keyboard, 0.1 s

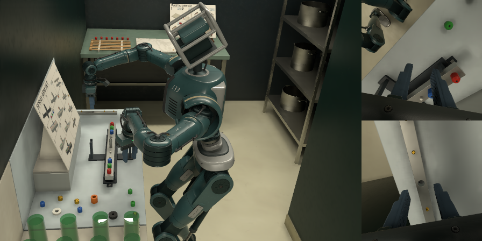R -411 984 1819, 1 100 0, 13 0 -99, 40. L -151 925 1277, -6 99 9, -77 1 -64, 31. Base. Camera 1043, 3 50 87, 100 -6 0

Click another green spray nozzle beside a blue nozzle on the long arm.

L> d6 f8 s25 k1 l1
